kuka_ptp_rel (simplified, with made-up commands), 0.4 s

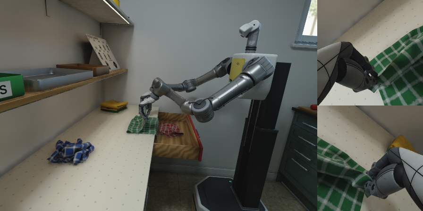R joints 44 36 -47 88 30 -73 53, 739 -209 901, -8 0 -100, 100 -4 -8, 0, tips 18 46 133, 25 58 136, 7 56 135, -11 51 131. L joints 47 23 -51 90 23 -83 61, 708 65 915, -8 0 -100, -100 -2 8, 0, tips 18 -45 134, 25 -58 136, 7 -57 136, -11 -51 131. Torso joints 800. Base. Camera 597 1216 1313, 2 -96 -26, -100 -4 7

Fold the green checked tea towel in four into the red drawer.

R: PTP_REL {A1 -1.79, A2 0.55, A3 -0.05, A4 1.54, A5 2.17, A6 -0.89, A7 -1.25}
L: PTP_REL {A1 -2.24, A2 -0.50, A3 -0.24, A4 1.25, A5 0.57, A6 -1.86, A7 0.79}
